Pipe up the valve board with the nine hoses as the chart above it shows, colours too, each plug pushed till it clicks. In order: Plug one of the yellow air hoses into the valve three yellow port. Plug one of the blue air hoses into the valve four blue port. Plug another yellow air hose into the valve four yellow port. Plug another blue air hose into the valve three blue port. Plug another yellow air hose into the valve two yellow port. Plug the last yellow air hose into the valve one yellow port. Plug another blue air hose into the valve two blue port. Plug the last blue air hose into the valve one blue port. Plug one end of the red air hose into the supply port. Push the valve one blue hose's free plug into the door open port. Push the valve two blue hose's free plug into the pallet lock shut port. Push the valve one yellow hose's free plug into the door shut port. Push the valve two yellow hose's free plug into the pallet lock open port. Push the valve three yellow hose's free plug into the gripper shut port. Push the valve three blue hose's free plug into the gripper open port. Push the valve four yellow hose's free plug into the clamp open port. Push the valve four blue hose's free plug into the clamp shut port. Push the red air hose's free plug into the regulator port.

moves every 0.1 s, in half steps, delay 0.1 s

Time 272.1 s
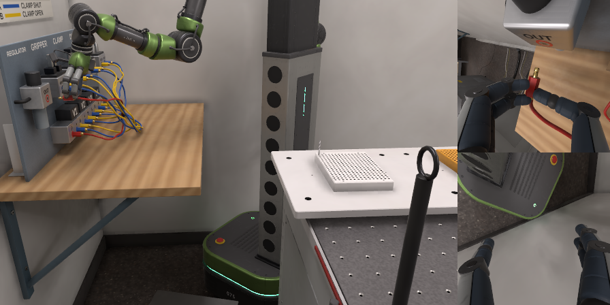C522 R572679690461592511409460512126t500425646i512574647m488574647e587536679 L383567528485583447480550584002t500508627i512486632m488490629e459536594

L467498498
L476498500
L480498500
L483496500
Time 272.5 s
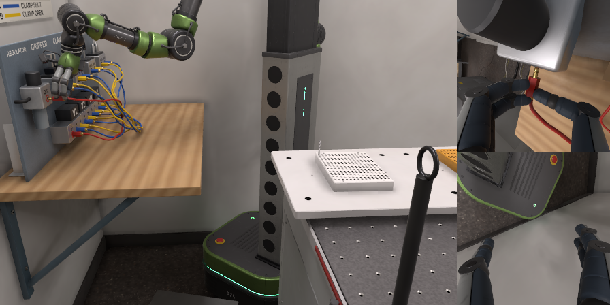C522 R572679690461592511409460512126t500425646i512574647m488574647e587536679 L377567528485584447480550584002t500508627i512486632m488490629e456535592

L483498500
L483498500t500486490i500517490m500510494
L478498499t500485489i500519489m500511493
L481498499t500483487i500520487m500513492
